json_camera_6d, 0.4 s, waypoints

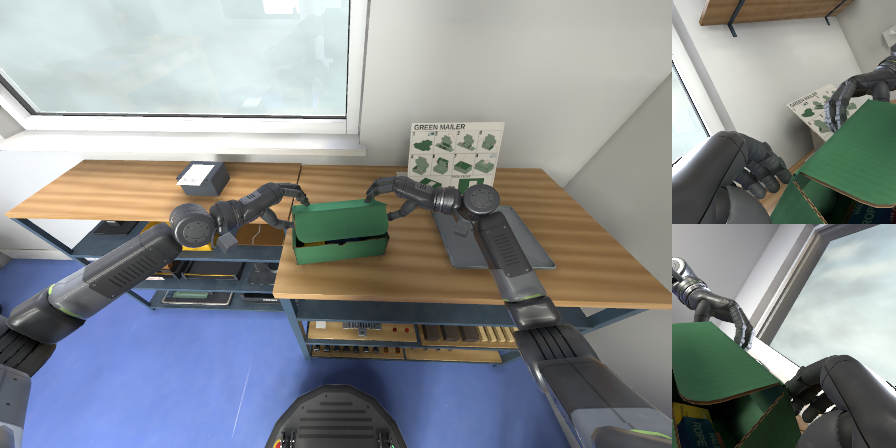R 106 -42 579, -68 36 64, -63 -72 -27, 48, tips 14 15 124, 21 78 126, 5 77 125, -13 78 122, -27 80 110. L -95 -28 555, 60 29 75, -49 87 6, 47, tips 15 -15 124, 21 -77 125, 4 -77 125, -13 -78 122, -27 -80 109. Base. Head 0 42. Camera 518, 0 -68 -74
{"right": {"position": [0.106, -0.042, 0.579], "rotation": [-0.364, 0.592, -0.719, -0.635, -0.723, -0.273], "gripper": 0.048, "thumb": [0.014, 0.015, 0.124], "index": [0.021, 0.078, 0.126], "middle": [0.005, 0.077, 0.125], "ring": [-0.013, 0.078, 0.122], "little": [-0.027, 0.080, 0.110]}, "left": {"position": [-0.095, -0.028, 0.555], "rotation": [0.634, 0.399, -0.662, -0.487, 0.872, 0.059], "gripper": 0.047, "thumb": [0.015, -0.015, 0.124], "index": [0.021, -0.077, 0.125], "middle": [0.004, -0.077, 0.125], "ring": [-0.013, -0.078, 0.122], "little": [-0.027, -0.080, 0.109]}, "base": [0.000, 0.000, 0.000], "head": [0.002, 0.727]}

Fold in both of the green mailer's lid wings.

{"right": {"position": [0.105, -0.035, 0.583], "rotation": [-0.362, 0.622, -0.694, -0.629, -0.713, -0.310], "gripper": 0.032, "thumb": [0.015, 0.018, 0.124], "index": [0.021, 0.073, 0.125], "middle": [0.004, 0.077, 0.125], "ring": [-0.013, 0.078, 0.122], "little": [-0.027, 0.079, 0.109]}, "left": {"position": [-0.093, -0.013, 0.561], "rotation": [0.635, 0.507, -0.583, -0.504, 0.844, 0.184], "gripper": 0.043, "thumb": [0.016, -0.019, 0.124], "index": [0.021, -0.078, 0.125], "middle": [0.004, -0.077, 0.125], "ring": [-0.013, -0.078, 0.122], "little": [-0.027, -0.080, 0.109]}, "base": [0.000, 0.000, 0.000], "head": [0.003, 0.727]}
